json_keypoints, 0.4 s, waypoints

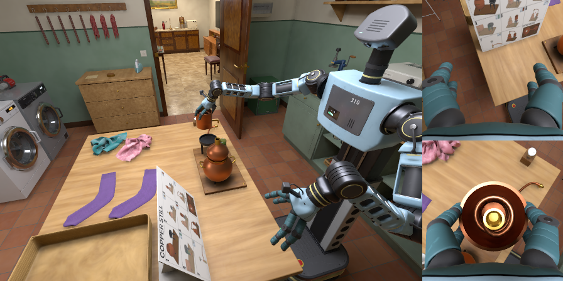R 585 -547 291, 26 -42 -87, -85 -53 1, 95, tips 19 -54 131, 19 57 132, -19 55 131, -19 -52 131. L 551 281 343, 56 -22 -80, -35 -94 1, 112, tips 19 74 127, 19 -73 127, -19 -73 127, -19 73 127. Base. Camera 807 577 867, -19 -80 -57, -97 24 -2
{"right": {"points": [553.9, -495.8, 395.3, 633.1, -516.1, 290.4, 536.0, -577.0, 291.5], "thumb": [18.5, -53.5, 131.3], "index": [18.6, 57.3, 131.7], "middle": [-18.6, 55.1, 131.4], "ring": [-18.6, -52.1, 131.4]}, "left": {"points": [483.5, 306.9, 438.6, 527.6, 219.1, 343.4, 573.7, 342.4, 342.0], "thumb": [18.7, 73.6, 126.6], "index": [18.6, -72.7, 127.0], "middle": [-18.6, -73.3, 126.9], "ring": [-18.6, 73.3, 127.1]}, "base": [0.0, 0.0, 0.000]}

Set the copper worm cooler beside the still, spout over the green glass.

{"right": {"points": [554.2, -495.7, 396.5, 627.1, -519.8, 291.7, 542.4, -572.9, 292.6], "thumb": [18.1, -28.5, 132.2], "index": [19.6, 18.3, 131.8], "middle": [-18.6, 14.7, 129.3], "ring": [-18.6, -12.8, 128.0]}, "left": {"points": [483.7, 306.7, 438.5, 527.9, 219.1, 343.2, 573.8, 342.1, 341.9], "index": [18.6, -72.6, 127.1], "middle": [-18.6, -73.4, 126.6], "ring": [-18.6, 73.1, 127.1]}, "base": [2.4, 52.2, -0.019]}
